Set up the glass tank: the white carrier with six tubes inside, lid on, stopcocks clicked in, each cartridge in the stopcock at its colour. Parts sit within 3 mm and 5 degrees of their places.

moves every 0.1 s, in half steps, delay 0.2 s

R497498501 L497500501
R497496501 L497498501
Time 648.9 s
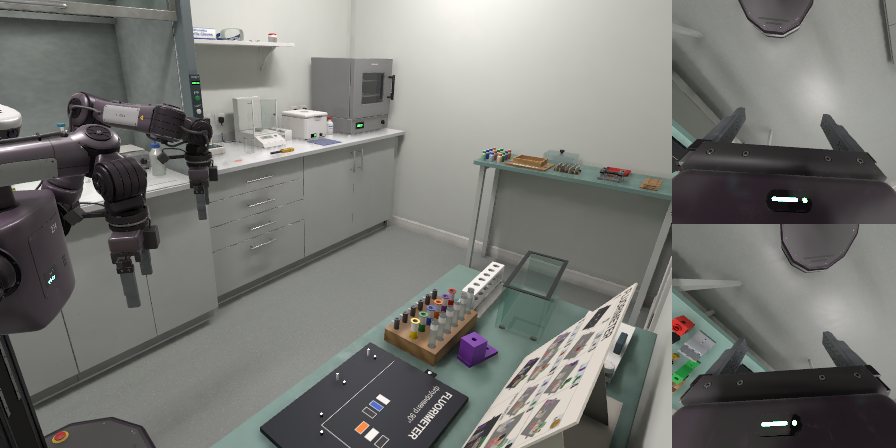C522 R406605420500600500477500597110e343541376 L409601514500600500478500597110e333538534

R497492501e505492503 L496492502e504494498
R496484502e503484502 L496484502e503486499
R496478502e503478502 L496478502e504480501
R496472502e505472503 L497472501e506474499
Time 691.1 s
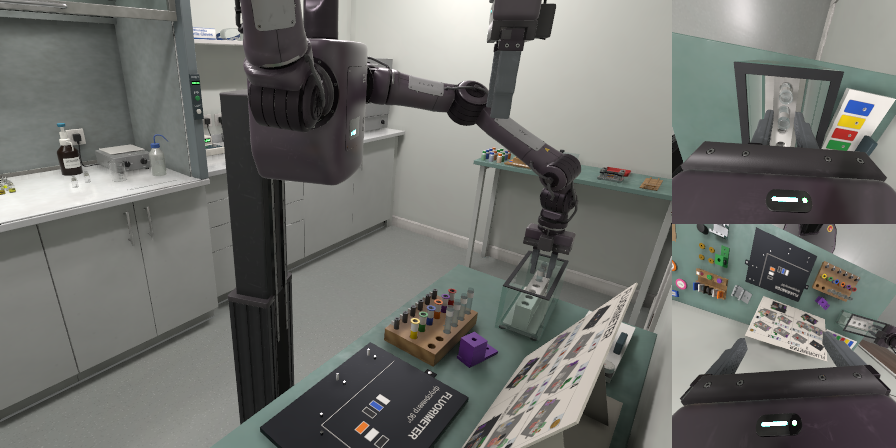C522 R551516387500600500529500596110e475452381 L640636493500600500579500439030e585527528

L496480502
L496462502
L497446501
L489440498
L466450483
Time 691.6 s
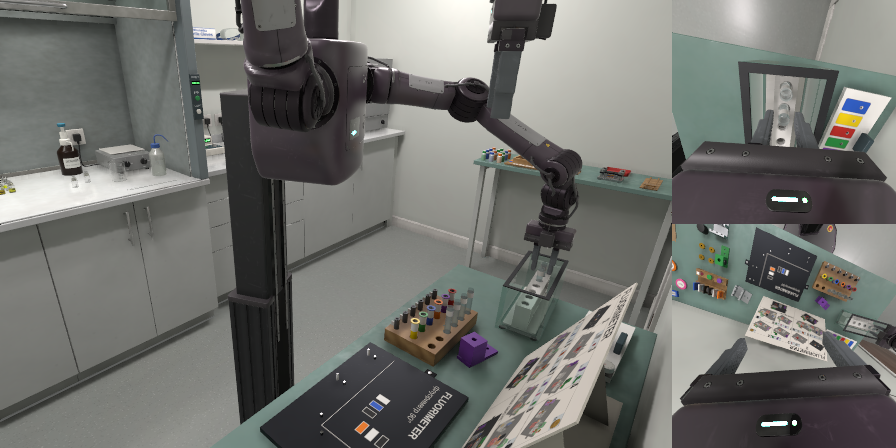C522 R551516387500600500529500596110e475452381 L640630493500600500579500439030e585522531

L438470467502502501500e500472512
L418486454
L407494449500504500500
L402500446
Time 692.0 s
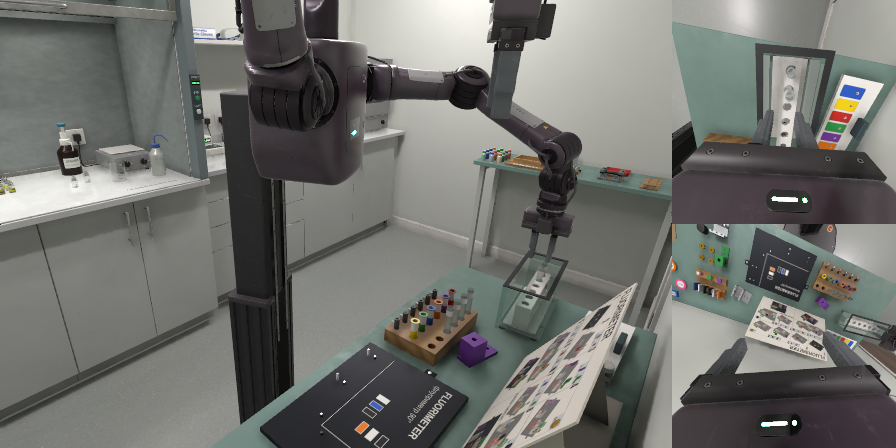C522 R551516388500600500529500596110e475452381 L631621488500600500579500438030e585515536

L403504447500502500500
L403508447500504500500
L403510447
L403510447499504502500e503508459
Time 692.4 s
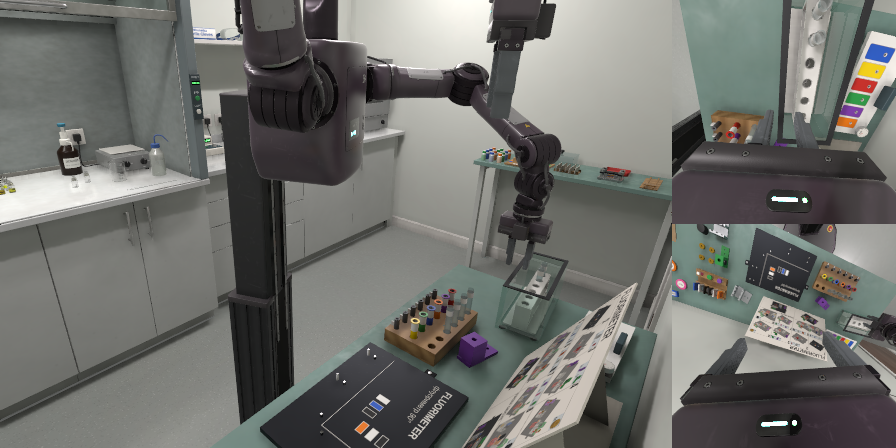C522 R551516387500600500529500596110e475452381 L613622477501600500578500437030e585516536

L404510445e501512455
L404510445500502500500
L403514447500504500500
L407516449500504500500
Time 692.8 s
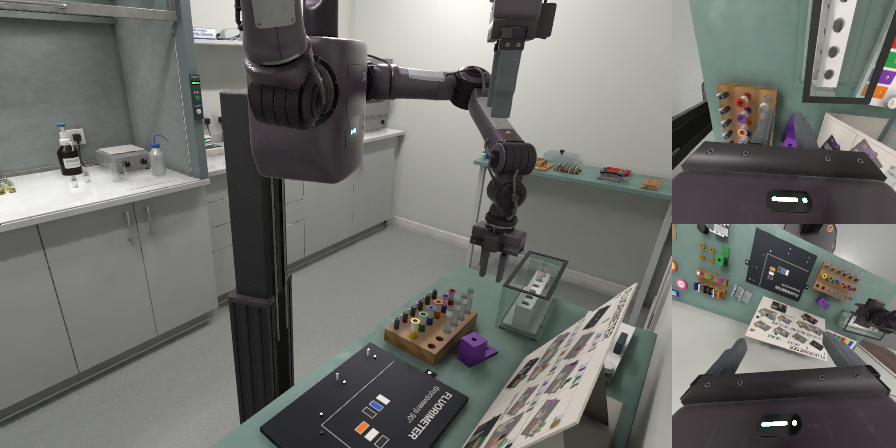C522 R551516387500600500529500596110e475451380 L589624463500600500576500435030e585520526

L413518453
L438518467500502500500
L463518480
L483512494
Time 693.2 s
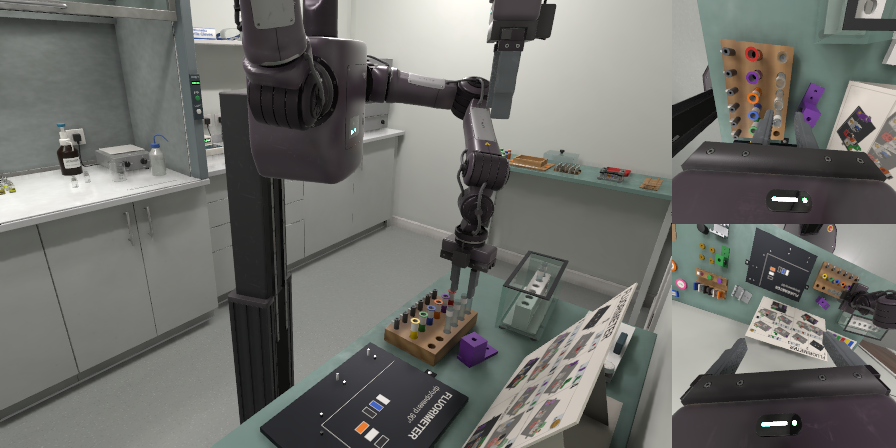C522 R551516387500600500529500596110e475451380 L570628452500600500574500433030e583525515

hold
hold
hold
hold
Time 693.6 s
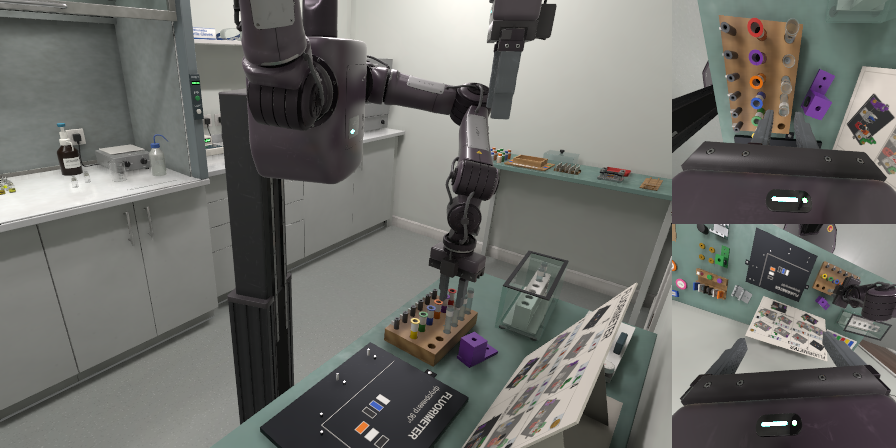C522 R551516387500600500529500596110e475451380 L567630450500600500574500433030e583527513

hold
hold
L499498504
hold
